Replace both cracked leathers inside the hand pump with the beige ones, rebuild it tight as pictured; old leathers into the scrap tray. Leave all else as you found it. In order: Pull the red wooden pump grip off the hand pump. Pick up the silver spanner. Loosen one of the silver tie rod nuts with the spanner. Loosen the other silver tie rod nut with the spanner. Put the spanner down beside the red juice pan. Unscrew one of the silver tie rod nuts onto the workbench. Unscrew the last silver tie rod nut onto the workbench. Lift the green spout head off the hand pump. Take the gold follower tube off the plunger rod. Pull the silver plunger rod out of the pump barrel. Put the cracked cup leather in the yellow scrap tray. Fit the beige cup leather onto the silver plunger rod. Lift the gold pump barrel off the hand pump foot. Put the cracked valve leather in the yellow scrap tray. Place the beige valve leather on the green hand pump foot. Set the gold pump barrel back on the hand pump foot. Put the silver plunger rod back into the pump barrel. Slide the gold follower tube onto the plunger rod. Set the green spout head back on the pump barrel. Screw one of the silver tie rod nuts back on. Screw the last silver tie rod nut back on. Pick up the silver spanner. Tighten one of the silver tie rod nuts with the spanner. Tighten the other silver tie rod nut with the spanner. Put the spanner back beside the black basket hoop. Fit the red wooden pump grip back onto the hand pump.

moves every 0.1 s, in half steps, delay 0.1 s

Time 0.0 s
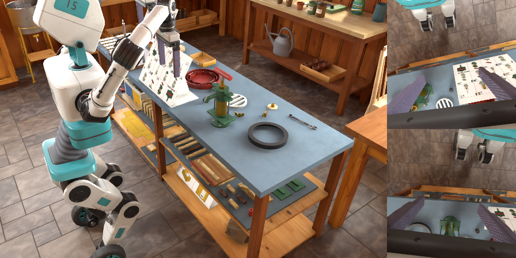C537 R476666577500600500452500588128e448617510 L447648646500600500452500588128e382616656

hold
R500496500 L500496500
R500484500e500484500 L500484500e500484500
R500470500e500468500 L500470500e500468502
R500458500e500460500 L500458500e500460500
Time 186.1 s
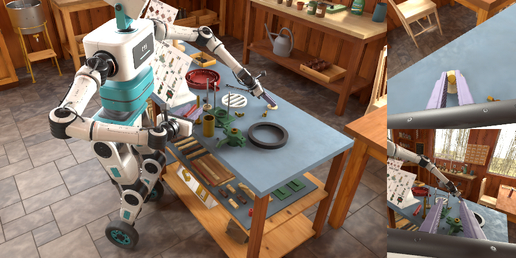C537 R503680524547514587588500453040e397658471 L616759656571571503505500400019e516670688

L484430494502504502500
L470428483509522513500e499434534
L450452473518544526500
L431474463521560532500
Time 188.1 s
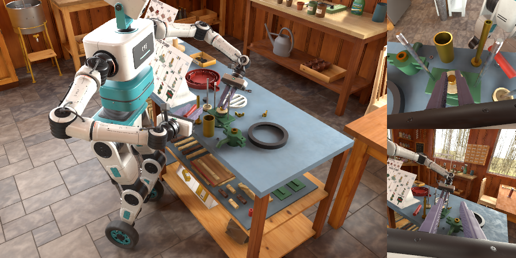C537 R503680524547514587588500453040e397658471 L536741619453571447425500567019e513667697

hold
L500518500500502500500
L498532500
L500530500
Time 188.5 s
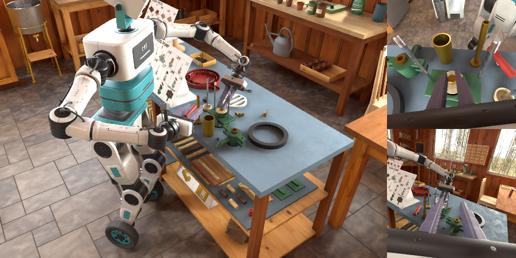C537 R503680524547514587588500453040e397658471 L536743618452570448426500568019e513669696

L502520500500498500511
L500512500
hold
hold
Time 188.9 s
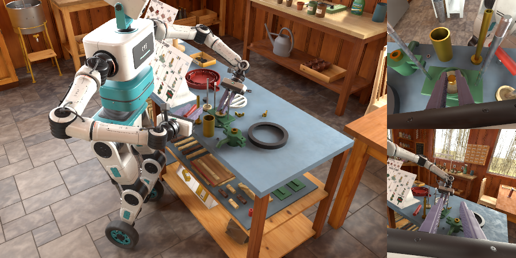C537 R503680524547514587588500453040e397658471 L536747618452570447426500567029e513670695

hold
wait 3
L500498500
hold
hold
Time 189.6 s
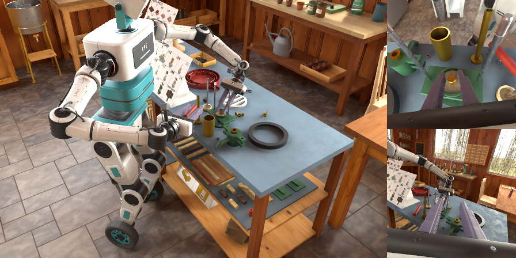C537 R503680524547514587588500453040e397658471 L536747618452570447426500567030e513670695

hold
L500452500
L500404500
L500382500
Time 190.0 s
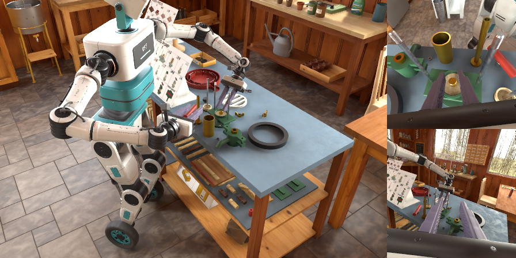C537 R503680524547514587588500453040e397658471 L536736618452570447426500567030e512665699

L498378496e496446522
L495382491e499448514
L489390487
L486404481
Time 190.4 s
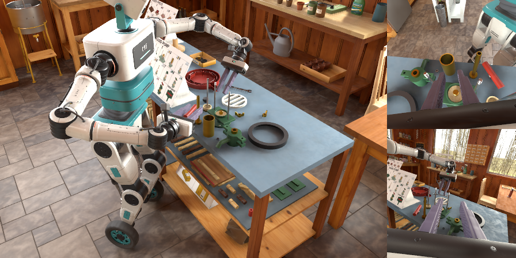C537 R503680524547514587588500453040e397658471 L535713617453571447426500567030e512657702

L484420476502502498540
L481440472511502489540
L479458468524500478540
L477476464535500467540
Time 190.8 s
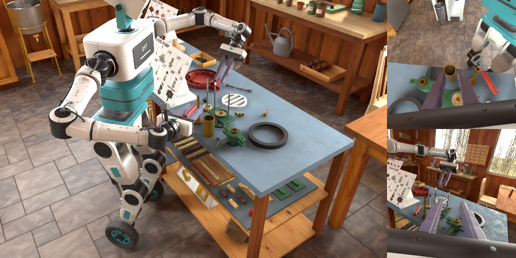C537 R503680525547514587588500453040e397658471 L531697612457577453426500567030e512649702

L477492464544500460540e517430445
L477506464546500456500
L479516466546500456500
L479528468538500465500
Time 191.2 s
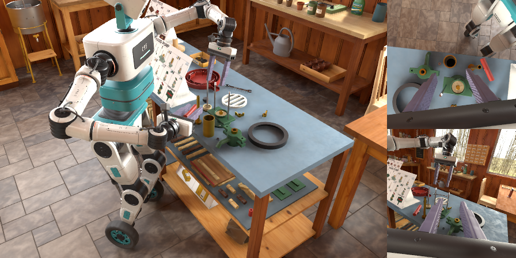C537 R503680524547514587588500453040e397658471 L526696603484597483426500567070e516635690

L481540470527500474500
L483554472513500487500
L482566474
L486582481e510530475
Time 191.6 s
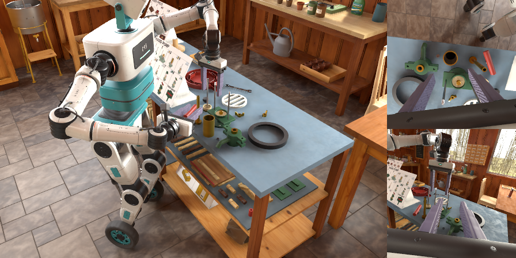C537 R503680524547514587588500453040e397658471 L522709596500600500426500567080e520631670

L489594487
L493602491
L496600496
L498562498
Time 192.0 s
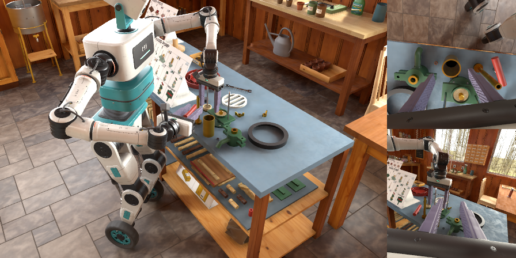C537 R503680524547514587588500453040e397658471 L520728594499600500426499567080e521638667

L500520500
hold
hold
L500536500
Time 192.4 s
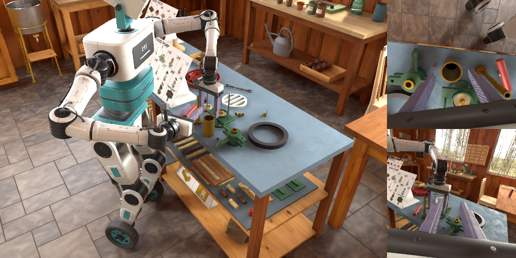C537 R503680524547514587588500453040e397658471 L520733594500600500426500567080e522643666

L500570500
L500570500
L500550500
L498526500
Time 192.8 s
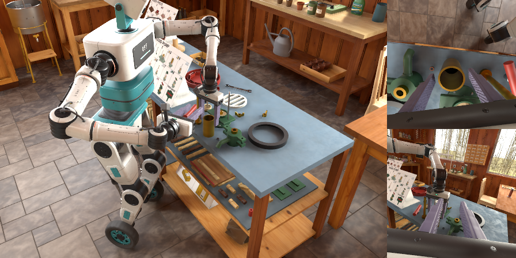C537 R503680524547514587588500453040e397658471 L520747594499600500426500567080e523650663

hold
hold
L500498500500500498460
L500498500500500498460
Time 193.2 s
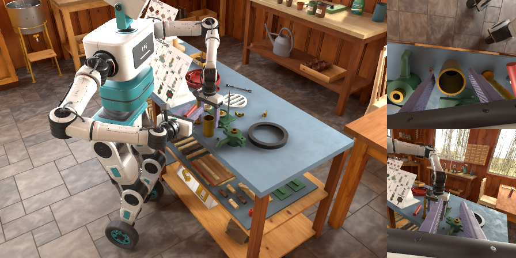C537 R503680524547514587588500453040e397658471 L520748594500600500426500567080e523651663

L500500500500500500460
hold
L500500500500500500460
L500500500500500500490
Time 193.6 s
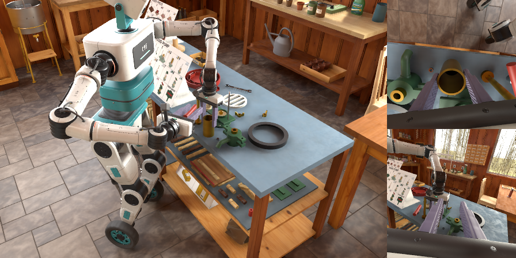C537 R503680524547514587588500453040e397658471 L520748594500600500426500567057e523651663

L500500500500500500490
L500500500500500500490
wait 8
L503456506e499470512
L509414513500504500500e496444524
L518398522498520500500
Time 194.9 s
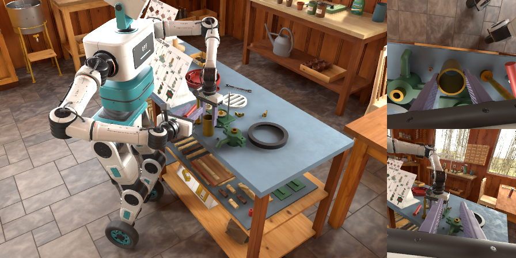C537 R503680524547514587588500453040e397658471 L521742595500600500426500568057e522645666

L526402539500540500500
L539406554500552500500
L544410565500558498500
L546414567500560498500
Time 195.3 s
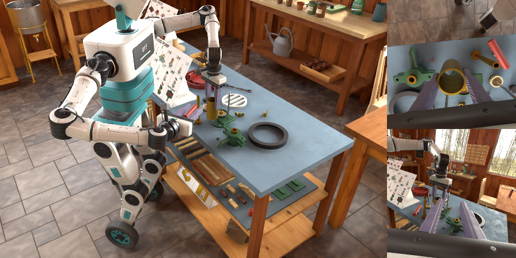C537 R503680524547514587588500453040e397658471 L527721605500600500451500587057e519637680

L544422563500558500500
L537448552500548500500
L528484539500536498500e489496529
L518526522502520498500
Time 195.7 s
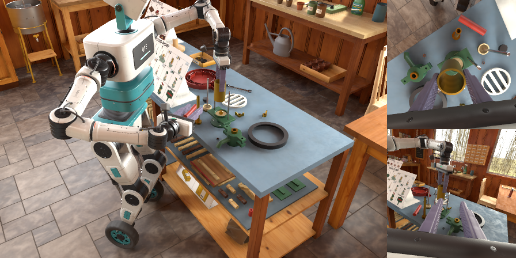C537 R503680525547514587588500453040e397658471 L536708618500600499489501599057e515635691

L509560511
L502580504500502500500
L500576500
L498544500
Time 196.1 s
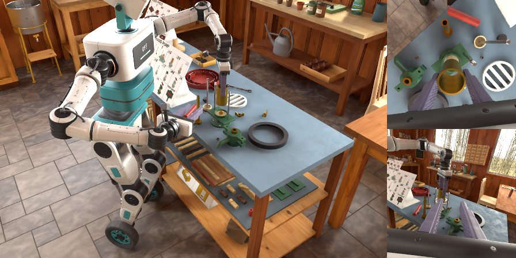C537 R503680524547514587588500453040e397658471 L538723620500600500496500600057e517642691

L500510500
L500496498
hold
hold
hold
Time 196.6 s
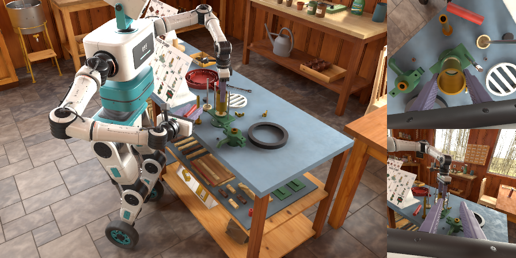C537 R503680524547514587588500453040e397658471 L538727620500600500495500600057e517643691

L500516500
L500534500
L500532502
L500524500500500500523e503502494
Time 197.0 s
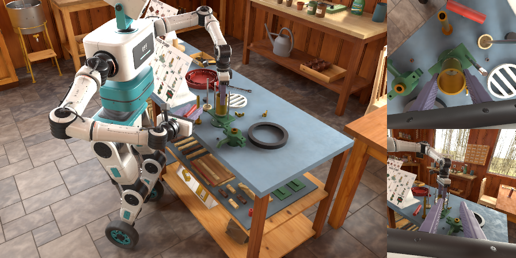C537 R503680524547514587588500453040e397658471 L538733620500600500496500600057e517645690

L500512500e503500492
hold
hold
hold
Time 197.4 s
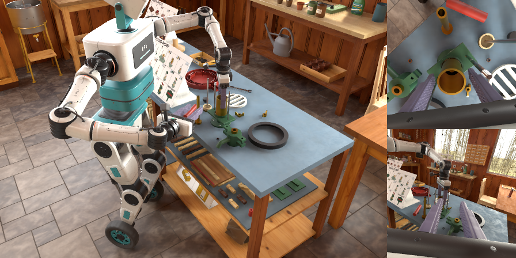C537 R503680524547514587588500453040e397658471 L538734620500600500496500600080e518645689

hold
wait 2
L498456500
L500414500
L500398500
